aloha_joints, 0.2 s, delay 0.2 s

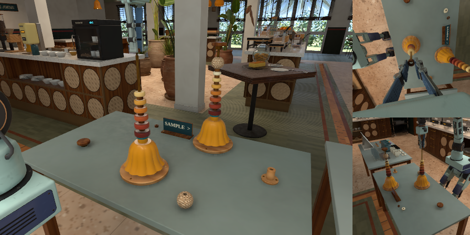R joints -21 12 -30 82 6 88 -105, 483 -30 471, 0 0 -100, 100 10 0, 20. Torso joints 332. Base. Camera -106 -493 524, 81 44 -38, 48 -88 0
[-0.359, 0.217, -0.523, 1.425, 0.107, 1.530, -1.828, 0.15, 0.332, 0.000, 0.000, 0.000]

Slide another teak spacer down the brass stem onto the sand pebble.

[-0.360, 0.214, -0.518, 1.471, 0.105, 1.485, -1.827, 0.08, 0.332, 0.000, 0.000, 0.000]
